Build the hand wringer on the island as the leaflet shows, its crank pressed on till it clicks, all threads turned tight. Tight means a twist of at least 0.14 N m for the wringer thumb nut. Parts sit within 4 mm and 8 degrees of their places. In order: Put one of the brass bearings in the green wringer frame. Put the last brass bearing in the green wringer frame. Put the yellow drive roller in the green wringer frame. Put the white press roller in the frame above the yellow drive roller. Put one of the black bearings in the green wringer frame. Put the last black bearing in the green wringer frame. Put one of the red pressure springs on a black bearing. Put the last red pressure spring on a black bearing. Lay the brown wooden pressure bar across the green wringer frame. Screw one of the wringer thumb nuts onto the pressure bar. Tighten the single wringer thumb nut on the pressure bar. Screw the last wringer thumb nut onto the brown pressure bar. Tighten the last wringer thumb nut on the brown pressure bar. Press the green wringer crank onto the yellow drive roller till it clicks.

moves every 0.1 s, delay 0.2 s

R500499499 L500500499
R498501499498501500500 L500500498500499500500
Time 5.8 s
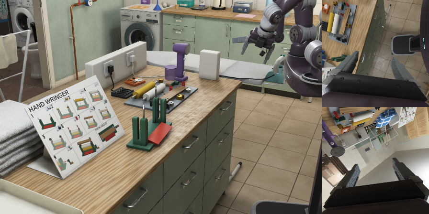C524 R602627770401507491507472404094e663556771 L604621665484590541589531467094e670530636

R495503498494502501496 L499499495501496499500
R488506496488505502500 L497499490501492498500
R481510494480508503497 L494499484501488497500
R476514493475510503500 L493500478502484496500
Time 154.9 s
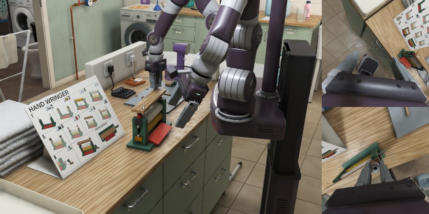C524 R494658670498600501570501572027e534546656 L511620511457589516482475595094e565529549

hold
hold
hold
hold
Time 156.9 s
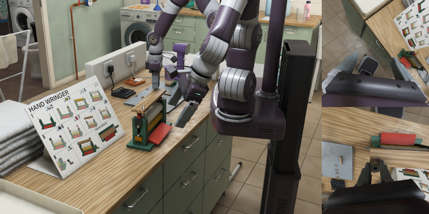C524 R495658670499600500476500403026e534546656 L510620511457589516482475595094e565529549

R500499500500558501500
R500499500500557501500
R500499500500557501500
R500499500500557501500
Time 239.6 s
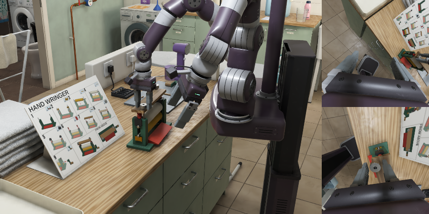C524 R483659613500600500410500544041e529552626 L510620510458589516482474595094e565532551

hold
R501494500
R501488502
R503481509500502500500
R505478518500506500500
R509482532500511500500
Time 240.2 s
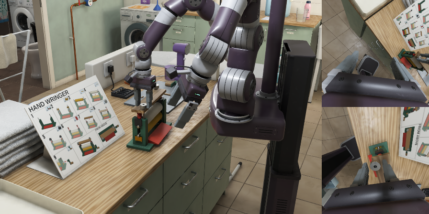C524 R483657613500600500410500545041e530551626 L510620510458589516482474595094e565532551

R512489545500516500500
R515495554500520500500
R516498558501522500500
R516499560501522500500
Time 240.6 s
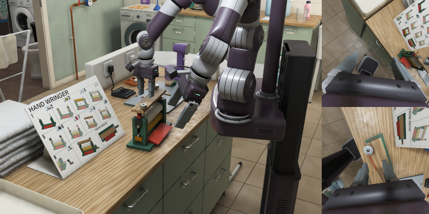C524 R486650626499600500418500558041e536545633 L510620510458589516482474595094e565532551

R516500560501521500500
R516500560501522500500
R516500559501522499500
R516502559501522499500
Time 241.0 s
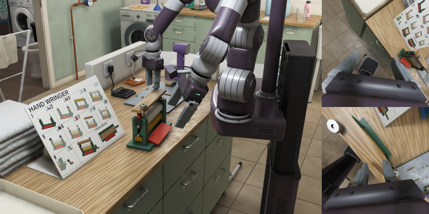C524 R492649651499600499441500581041e541543645 L510620511458589516482474595094e565532551

R515505559501522500500
R515512557502522500500
R515518555502522499500
R514524554501522500500
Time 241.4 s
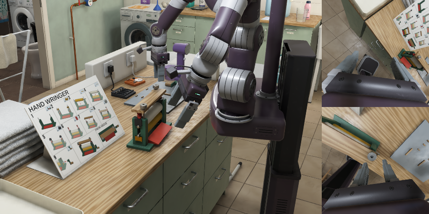C524 R499650677499600499471501596041e543544657 L510620511457589516482474595094e565532551

R514528553501522500503
R514530553502522500500
R514529552502521500500
R514529552501522500500
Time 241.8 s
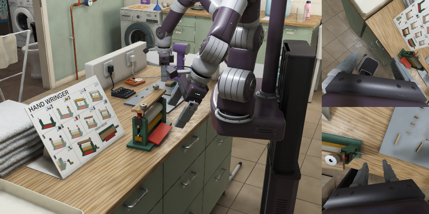C524 R505660700499600499504501600042e541551672 L510620511457589516482474595094e565532551

R514529553501522500500
R513530553502522500500
R513529551502522500500
R513527547502520500500
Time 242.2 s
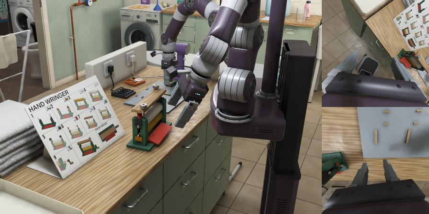C524 R511673723499600499535501594044e541564688 L510620511457589516482474595094e565532551

R512524542502517500500
R508517531502513500500
R505510518501508500500
R502504508501504500500
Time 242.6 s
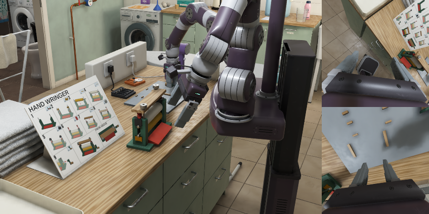C524 R516685744500600499561501579044e543580701 L510620511457589516482475595094e565532551

hold
R500499499
hold
hold
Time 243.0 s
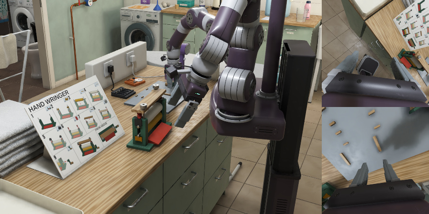C524 R517687749500600500567500574044e544585704 L510620511458589516482475595094e565532551

hold
hold
R500499498
hold
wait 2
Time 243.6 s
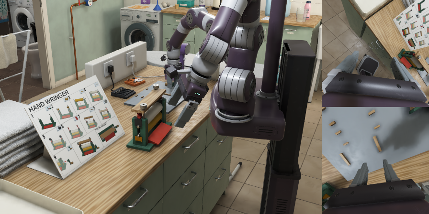C524 R517687749500600500567500574044e544585704 L510620511458589516482475595094e565532551

B499498501
B496491505
R501499499 B491481511
B487470517
